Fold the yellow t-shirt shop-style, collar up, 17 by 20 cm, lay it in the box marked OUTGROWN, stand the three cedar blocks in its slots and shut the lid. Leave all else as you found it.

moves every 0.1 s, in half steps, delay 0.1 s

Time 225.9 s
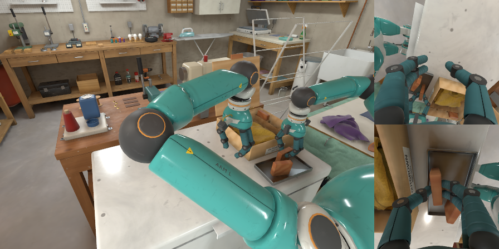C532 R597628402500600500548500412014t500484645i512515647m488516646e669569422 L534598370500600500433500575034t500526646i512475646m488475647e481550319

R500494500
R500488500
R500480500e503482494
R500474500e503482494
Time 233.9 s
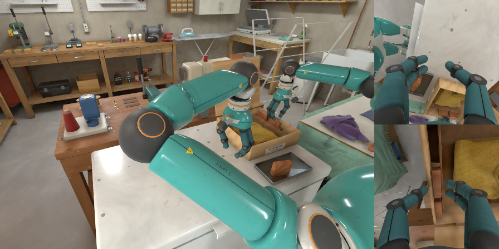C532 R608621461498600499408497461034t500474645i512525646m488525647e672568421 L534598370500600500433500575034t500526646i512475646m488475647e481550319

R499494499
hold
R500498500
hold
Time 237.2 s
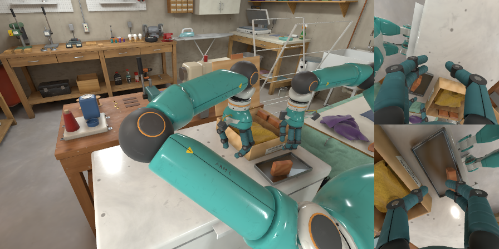C532 R590614395500600501500501400034t500474645i512525646m488525647e661558419 L534599370500600500433500575034t500526646i512475646m488475647e481549319

R492520462499482501500
R492526470499488501500
R494530477500492500500
R495528482500494500500
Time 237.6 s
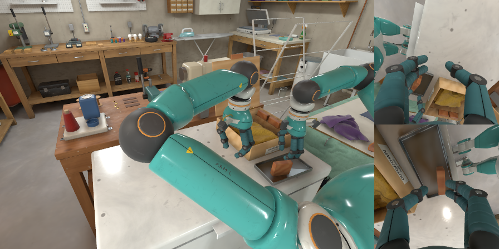C532 R588618388500600500512500401034t500474645i512525646m488525647e656559420 L534598370500600500433500575034t500526646i512475646m488475647e481549319

R498520487
R498512493500498500500
R500506497
hold
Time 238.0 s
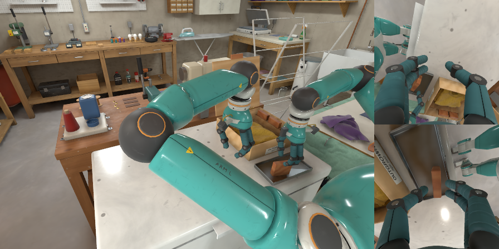C532 R588622385500600501515501401034t500474645i512525646m488525647e653560421 L534598370500600500433500575034t500526646i512475646m488475647e481549319

hold
R500504500
R500510500
R500514500
R500518500
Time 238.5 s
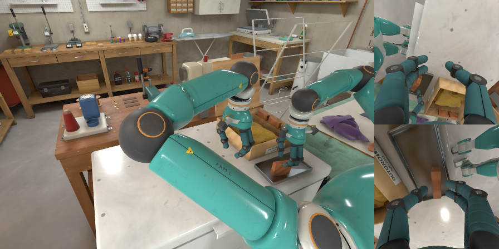C532 R588623385500600500515500401034t500474645i512525646m488525647e653561421 L534598370500600500433500575034t500526646i512475646m488475647e481549319

R500518500
R500518500
R500514500
R500510500
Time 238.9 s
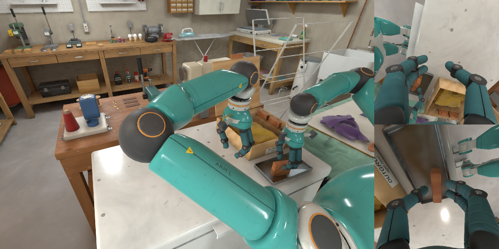C532 R588627385500600500515500401034t500474645i512525646m488525647e653563422 L534598370500600500433500575034t500526646i512475646m488475647e481549319

R500506500
hold
hold
hold
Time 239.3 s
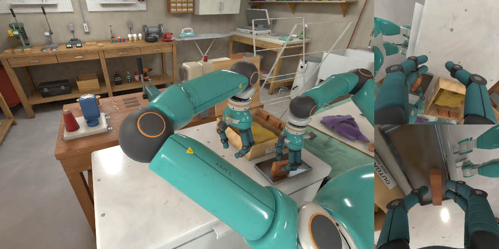C532 R588629385500600500515500401034t500474645i512525646m488525647e652564422 L534598370500600500433500575034t500526646i512475646m488475647e481549319

Rt500505500i500496500m500495500
hold
Rt500505500i500496500m500495500
Rt500505500i500496500m500495500
Rt500505500i500496500m500495500
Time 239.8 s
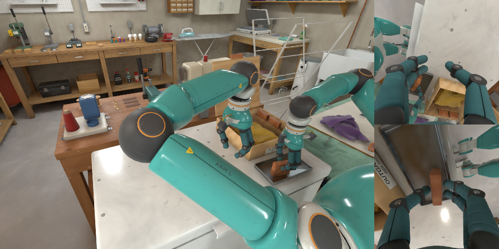C532 R588629385500600500515500401024t500480645i512521646m488520647e652564422 L534598370500600500433500575034t500526646i512475646m488475647e481549319

Rt500505500i500496500m500495500
Rt500505500i500496500m500495500
Rt500499500i500499501m500500499
Rt500508496i500495498m500493497
Rt500517492i500488495m500487494
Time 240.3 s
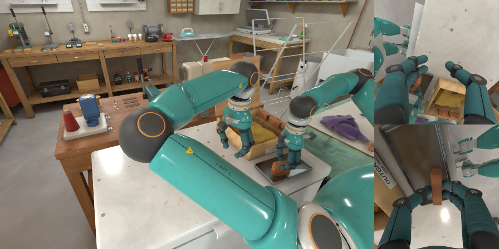C532 R588628385500600500515500401018t500483646i512518647m488517647e652564422 L534598370500600500433500575034t500526646i512475646m488475647e481549319

Rt500523489i500484493m500482493
Rt500521490
hold
hold
hold
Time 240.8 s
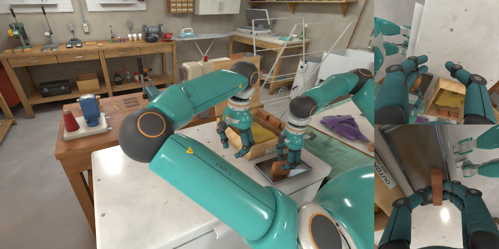C532 R588629385500600500515500401015t500485645i512517646m488516646e652564422 L534598370500600500433500575034t500526646i512475646m488475647e481549319

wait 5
R500496500
R500494500
R500488500
R500482500
R500474500
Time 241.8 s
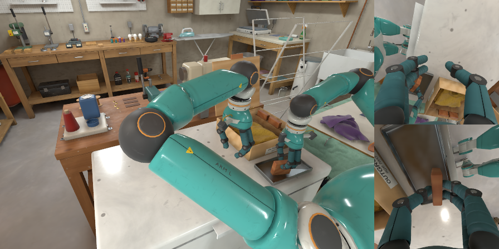C532 R588627385500600500515500401015t500485645i512517646m488516646e653563422 L534598370500600500433500575034t500526646i512475646m488475647e481549319

R501470501
R501464501500502500500
R501458504500506500500
R503450514499514499500
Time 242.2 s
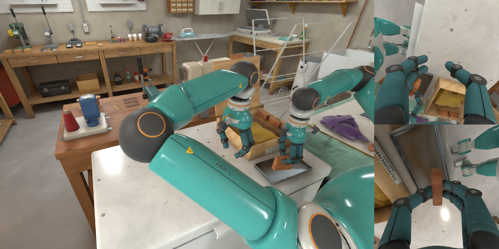C532 R588621385500600501514501401015t500485645i512517646m488516646e654560421 L534598370500600500433500575034t500526646i512475646m488475647e481549319

R505446527500518500500e521474487
R508452535500520500500e528478488
R511462538500522500500
R512476537500524500500
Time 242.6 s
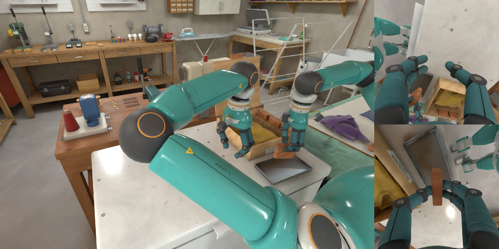C532 R589610390500600500502500400015t500485645i512517646m488516646e658556418 L534598370500600500433500575034t500526646i512475646m488475647e481550319

R512484537500524500500
R513488535500524500500
R515490534500524500500
R515490534501526499500
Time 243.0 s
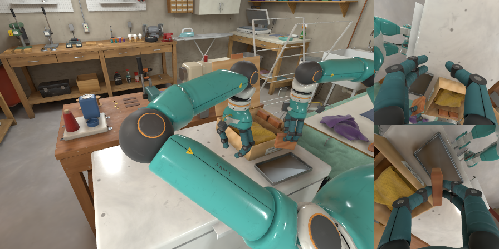C532 R592606398500600500484500401015t500485645i512517646m488516646e664555418 L534598370500600500433500575034t500526646i512475646m488475647e481550319

R515492534501524499500
R515494534500524500500
R516494535500524500500i500484493
R519494535500524500500
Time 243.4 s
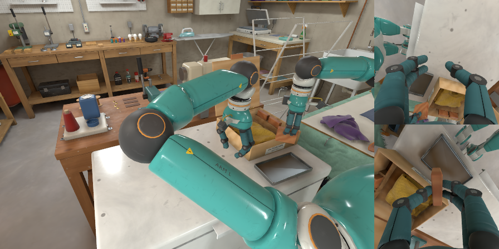C532 R595604406500600500466500406015t500485645i512517646m488516646e668555417 L534598370500600500433500575034t500526646i512475646m488475647e481550319

R519496535500524500500
R519498535501524499500
R518498536503524500500
R519500538501524501500
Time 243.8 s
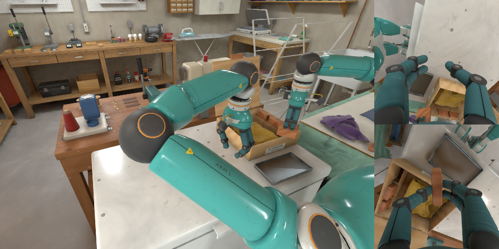C532 R599603413500600500450500413015t500485645i512516646m488516646e672556416 L534598370500600500433500575034t500526646i512475646m488475647e481550319

R521500539500524500500
R522500543500524500500
R522502543500524500500
R523504545500524500500e515500495
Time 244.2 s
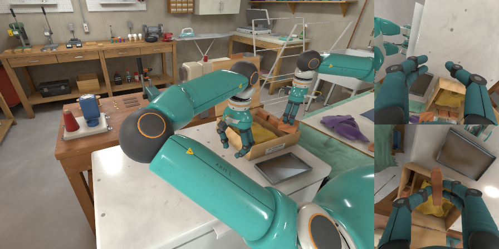C532 R603603422500600500435500424015t500485645i512516646m488516646e676558416 L534598370500600500433500575034t500526646i512475646m488475647e481550319

R523504545501524499500
R523504545501524499500
R525506543500524500500
R523506539501524501500
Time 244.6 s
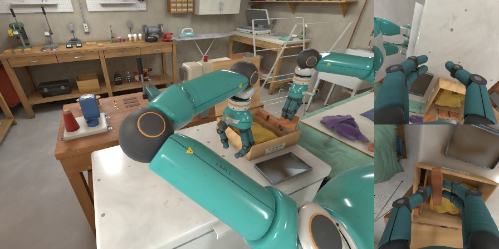C532 R608604432501600500422501437015t500485645i512516646m488516646e680558415 L534598370500600500433500575034t500526646i512475646m488475647e481549318

R522508535501522501500
R519508529500520500500
R516512524500518500500
R513526518503512503500
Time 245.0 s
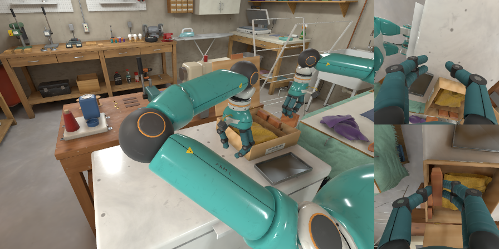C532 R613605440500600500413500451015t500485645i512516646m488516646e682560415 L534598370500600500433500575034t500526646i512475646m488475647e481549319

R513540512501506504500
R510540507500502503500
R506532503
R503524500501500501500
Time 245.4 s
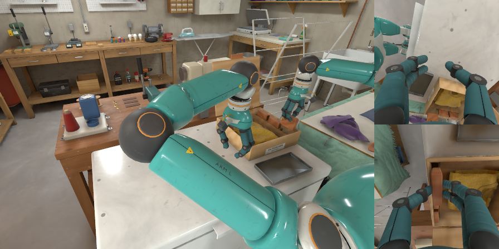C532 R615613443498600501410498457015t500485645i512516646m488516646e686563415 L534598370500600500433500575034t500526646i512475646m488475647e481549319

R504520499
R504514499
R501508499
R500504500
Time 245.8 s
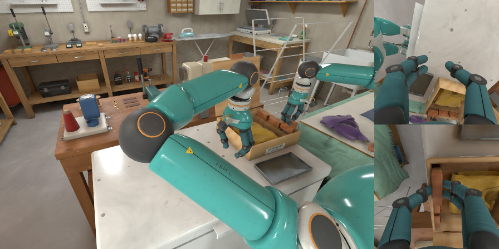C532 R616617443497600501410498457015t500485645i512516646m488516646e687565415 L534598370500600500433500575034t500526646i512475646m488475647e481549318

hold
hold
hold
R501502499
R503506494500502500500
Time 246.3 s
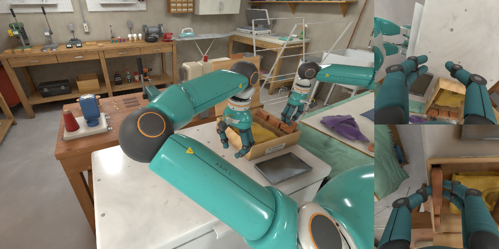C532 R616618442497600501410498457015t500485645i512516646m488516646e687565415 L534598370500600500433500575034t500526646i512475646m488475647e481549319

R503508497
R501506499
R500506500
R500506500
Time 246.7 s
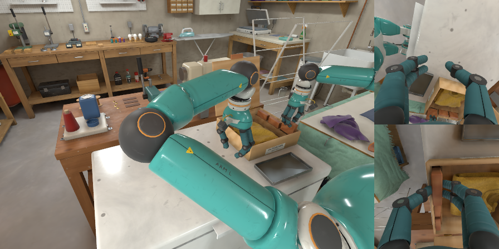C532 R617619442497600501410498457015t500485645i512516646m488516646e688565414 L534598370500600500433500575034t500526646i512475646m488475647e481549319

R500506500
R500506500
R500506500
hold
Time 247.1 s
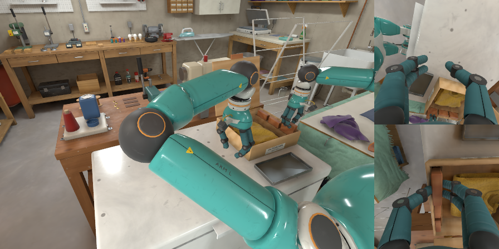C532 R617621442497600501410498457015t500485645i512516646m488516646e688566415 L534598370500600500433500575034t500526646i512475646m488475647e481549319

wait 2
Rt500510496i500491497m500491497
R501502499t500501500i500499500m500499500
Rt500499500i500501500m500501500
Rt500497500i500503500m500503500
R500502500t500496500i500503500m500503500
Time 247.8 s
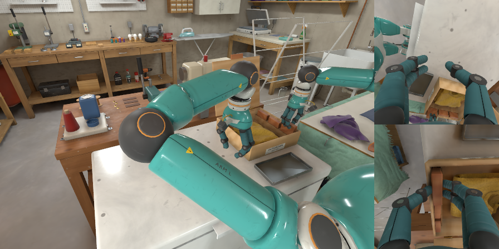C532 R617621442497600501410498457017t500484645i512518646m488518647e688566415 L534598370500600500433500575034t500526646i512475646m488475647e481549318

Rt500491500i500507499m500506499
Rt500489501i500506500m500505500
Ri500503500m500504500
Rt500497500
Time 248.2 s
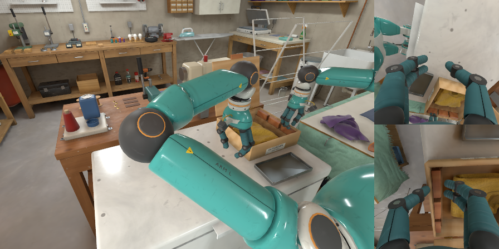C532 R617621442497600501410498457030t500476645i512524646m488523646e688566415 L534598370500600500433500575034t500526646i512475646m488475647e481549319

hold
Rt500501500
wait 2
R500498500
R500496500
R500494500
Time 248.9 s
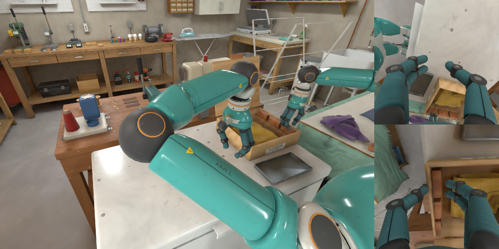C532 R617621442497600501410498457034t500474645i512525646m488524647e688566415 L534598370500600500433500575034t500526646i512475646m488475647e481549319

hold
R500498500
hold
hold
R500496500501498499500t500496500i500505500m500505500
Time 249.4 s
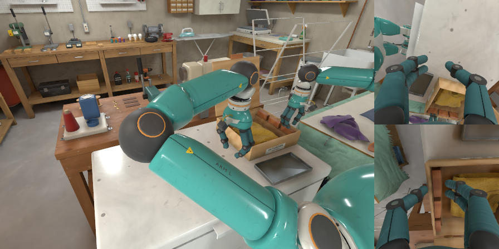C532 R617620442497600501410498457034t500474645i512525646m488524647e688566415 L534598370500600500433500575034t500526646i512475646m488475647e481549319

R499490501t500487500i500513500m500513500
R496480501501496499500t500487500i500514500m500514500
R496472501503496500500m500510500
R494464503504494499500e489480497
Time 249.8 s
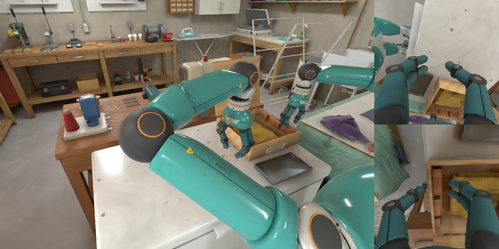C532 R616618442498600502410499456054t500464645i512534646m488534647e687565415 L534598370500600500433500575034t500526646i512475646m488475647e481549319

R492460506506492497500
R486458506508486497500
R486458506510482496500
R483456509514478494500
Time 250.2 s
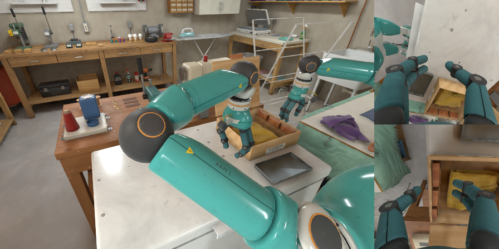C532 R614610443499600506414502450062t500460645i512539646m488539647e685561414 L534598370500600500433500575034t500526646i512475646m488475647e481550319

R479454510515476493500
R475452509515474493500
R473454510517474494500
R473456513517472494500
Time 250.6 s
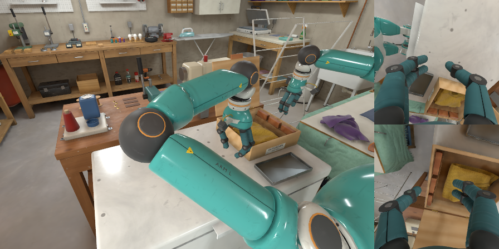C532 R610600445502599517424512436062t500460645i512539646m488539647e679558415 L534598370500600500433500575034t500526646i512475646m488475647e481549319

R473458513517472494500
R471462513518472493500
R469464515518472493500
R469466515518474493500
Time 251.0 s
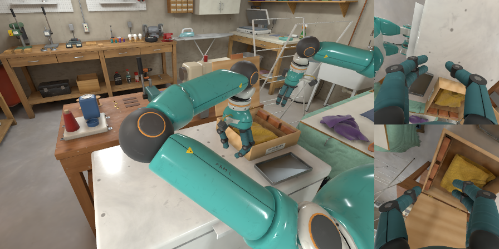C532 R604590448501595530440525424062t500460645i512539646m488539647e674554415 L534598370500600500433500575034t500526646i512475646m488475647e481549319

R469466515517474494500
R469466518517472494500
R468466519518472493500e481482493
R468464519518472493500
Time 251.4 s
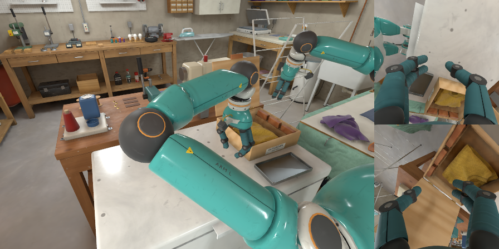C532 R597583452499591542458538418062t500460645i512539646m488539647e668551415 L534598370500600500433500575034t500526646i512475646m488475647e481549319

R468464519517472494500
R469462520517472494500
R469460523518472493500
R469458526518474493500
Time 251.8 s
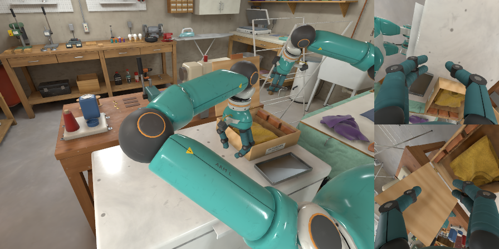C532 R590575457493585553478550417062t500460645i512539646m488539647e664548414 L534598370500600500433500575034t500526646i512475646m488475647e481550319

R467458526517474494500
R467458529517472494500
R467458532517472494500
R464460535518472493500
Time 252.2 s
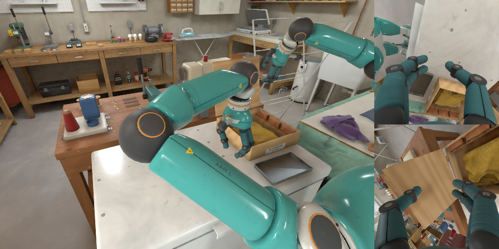C532 R583565463486578561497562421062t500460645i512539646m488539647e660547413 L534598370500600500433500575034t500526646i512475646m488475647e481550319

R464464537518472493500
R464470540517474494500
R465476542515476495500
R467482543513480496500
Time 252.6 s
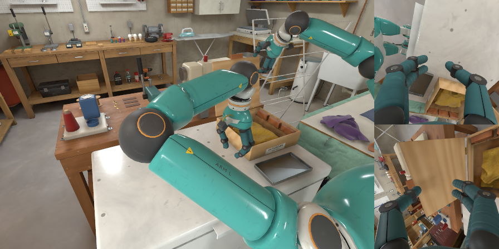C532 R575557471476571567516571431062t500460645i512539646m488539647e654546413 L534598370500600500433500575034t500526646i512475646m488475647e481550319

R470486543508488497500
R473490543506492500500
R474492542504494499500
R479494536
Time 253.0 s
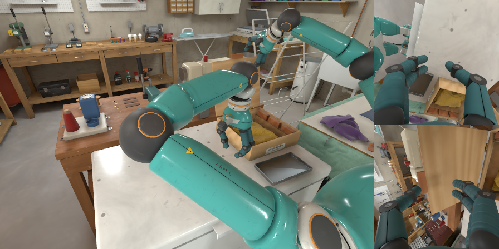C532 R568554480471567569525575438062t500460645i512539646m488539647e647547414 L534598370500600500433500575034t500526646i512475646m488475647e481550319

R482496527503498500500
R488498519
R495498511
R497498506
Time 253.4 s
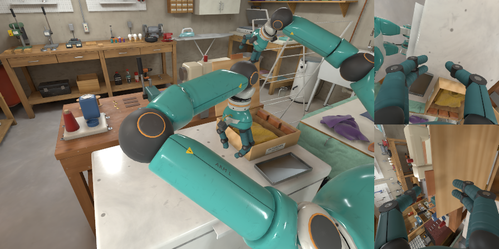C532 R564553487470566569527575440062t500460645i512539646m488539647e640548413 L534598370500600500433500575034t500526646i512475646m488475647e481550319

hold
R500500500
hold
hold
R497500503
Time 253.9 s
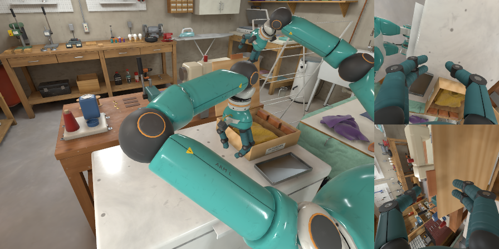C532 R563553487470566569527575440062t500460645i512539646m488539647e639548413 L534598370500600500433500575034t500526646i512475646m488475647e481550319

R494500506
R492502511499500499500
R492504517496500499500
R490508519
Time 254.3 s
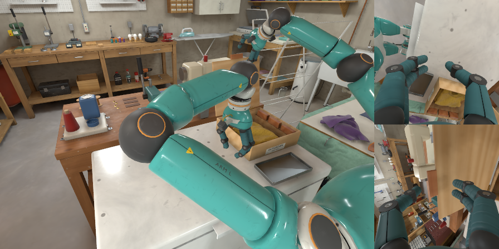C532 R563553489470566569527575440062t500460645i512539646m488539647e636549413 L534598370500600500433500575034t500526646i512475646m488475647e481550319

R490512519499500499500
R493516519499500499500
R495520517497500497500
R495524511
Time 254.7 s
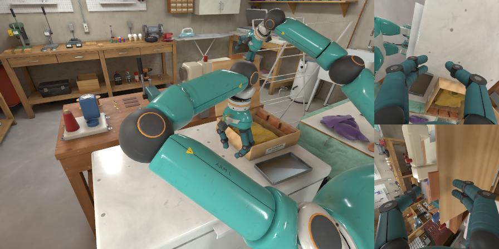C532 R561555493470568567527573438062t500460645i512539646m488539647e630550411 L534598370500600500433500575034t500526646i512475646m488475647e481550319

R496526507497500500500
R500526503
R501524499
R504522493
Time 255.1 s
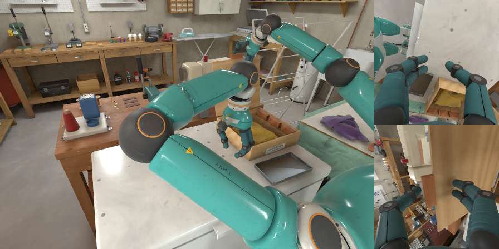C532 R560561494471569566528572436062t500460645i512539646m488539647e629553413 L534598370500600500433500575034t500526646i512475646m488475647e481550319

R505516489
R507506484499500499500
R507498481
R508496480496500499500
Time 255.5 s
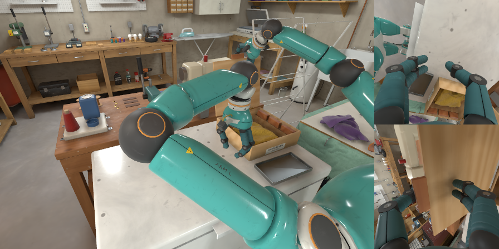C532 R561564492471569566528572437065t500458645i512539646m488539647e634553415 L534598370500600500433500575034t500526646i512475646m488475647e481550319

R510494479494500497500t500503500
R509492476
R511490474496500499500t500504500
R512490470496498499500
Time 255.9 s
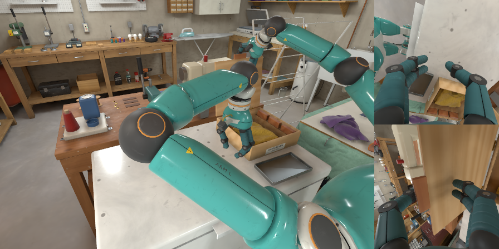C532 R563562488472571564529570435064t500458645i512539646m488539647e638552415 L534598370500600500433500575034t500526646i512475646m488475647e481550319

R514490469496500499500
R515490467496500499500e524482495
R516490463496500499500
R518490459496500499500
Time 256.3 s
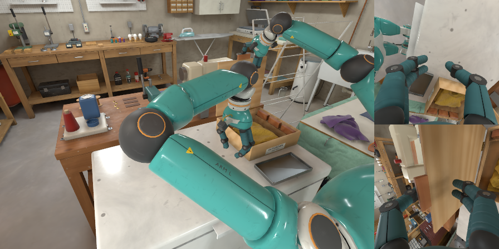C532 R566560481472573562530568433061t500461645i512539646m488539647e643549414 L534598370500600500433500575034t500526646i512475646m488475647e481549318

R518494459497500497500t500499500
R519494457497500497500
R520496456496500499500
R520498456496500499500
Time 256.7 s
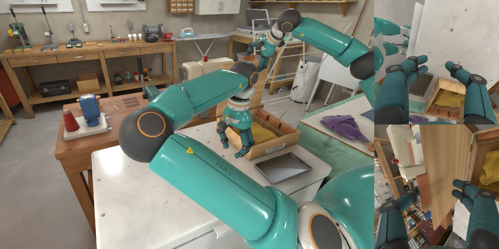C532 R570559472474575561531566431062t500461645i512539646m488539647e649547413 L534598370500600500433500575034t500526646i512475646m488475647e481549318

R520500453496500499500
R520502453496500499500
R520504453496500499500
R520508453496500499500
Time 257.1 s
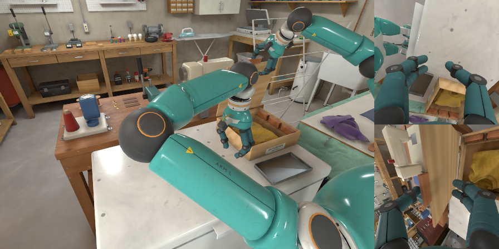C532 R575559462474577559531564430062t500460645i512539646m488539647e656545413 L534598370500600500433500575034t500526646i512475646m488475647e481549318

R522510452496500499500
R522514452494500497500
R520518453
R518524459496500499500m500499500
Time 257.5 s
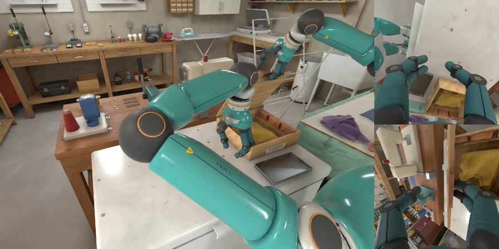C532 R579561451475579556532562428062t500460645i512539646m488540647e662545412 L534598370500600500433500575034t500526646i512475646m488475647e481549318

R516532460496500499500e525502497
R516536463496500499500e527502495
R515538464497500497500
R515540467496500499500
